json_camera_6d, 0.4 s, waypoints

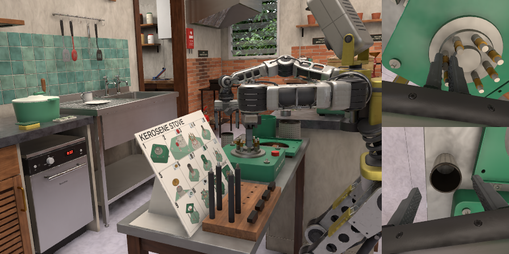R 172 -8 1572, 4 98 20, 99 -1 -16, 83. L 229 65 1292, 4 98 20, 2 -20 98, 11. Base. Camera 1207, -4 -98 -20
{"right": {"position": [0.172, -0.008, 1.572], "rotation": [0.155, -0.205, 0.966, 0.987, -0.012, -0.160], "gripper": 0.083}, "left": {"position": [0.229, 0.065, 1.292], "rotation": [-0.999, 0.032, 0.026, 0.019, -0.203, 0.979], "gripper": 0.011}, "base": [0.000, 0.000, 0.000]}

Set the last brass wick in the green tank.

{"right": {"position": [0.172, -0.009, 1.572], "rotation": [0.154, -0.205, 0.967, 0.987, -0.012, -0.160], "gripper": 0.083}, "left": {"position": [0.229, 0.065, 1.292], "rotation": [-0.999, 0.032, 0.026, 0.019, -0.203, 0.979], "gripper": 0.026}, "base": [0.000, 0.000, 0.000]}
